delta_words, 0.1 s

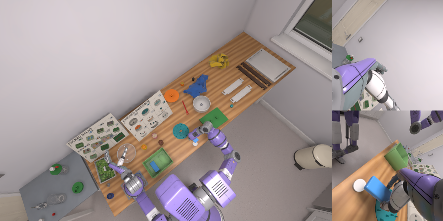R 97 1375 345, -15 94 31, -80 7 -60, 21, tips 16 22 124, 18 72 126, 6 43 64, -10 42 57. L -377 936 155, -9 12 99, 100 3 9, 96, tips 15 12 123, 21 -106 124, 4 -106 125, -13 -107 122. Base. Camera 1471, -8 92 39, 100 9 0

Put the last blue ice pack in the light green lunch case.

R left 43 up 13 near 28 tipnear 1 close 15t504535487i502464486m500501499r500501499 L right 0 B500500500
